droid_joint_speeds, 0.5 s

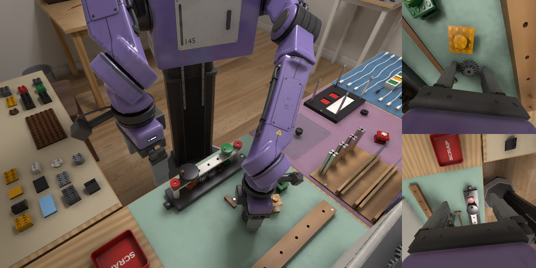R joints 155 5 1 105 9 -59 -92, 496 -260 1009, 0 0 -100, -93 -36 0, 94. L joints 97 -18 31 41 -14 -71 -47, 584 -42 814, 0 0 -100, 96 -28 0, 56. Torso joints 743. Base. Camera 829 -254 1404, -67 22 -71, 31 95 0

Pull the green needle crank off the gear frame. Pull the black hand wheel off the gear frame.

[-0.09, -0.17, 0.16, 0.17, -0.01, 0.31, 0.10, 0.00, 0.35, 0.08, 0.10, 0.24, 0.12, -0.13, 0.08, 0.40, 0.000, 0.000, 0.000, 0.000]
